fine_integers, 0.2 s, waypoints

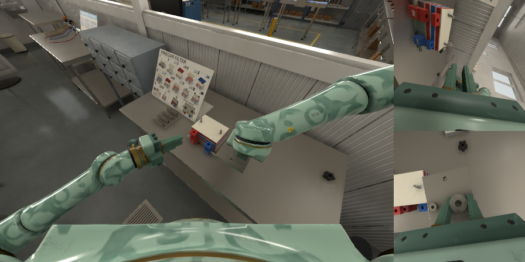R 357 -176 178, 36 -26 -89, -57 -82 1, 32. L 375 63 212, 56 -81 -18, 18 -9 98, 13. Base. Head 0 52. Camera 118 0 595, 61 0 -79, 0 -100 0
35678,-17600,17759,27867,-8785,6577,3188,37473,6324,21235,16600,6081,3695,1349,0,0,0,-11,9089

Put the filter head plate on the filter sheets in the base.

37850,-16206,18711,29061,-6101,7085,2176,37393,6342,21228,16600,6077,3700,1349,-3,1,-1,-7,9090
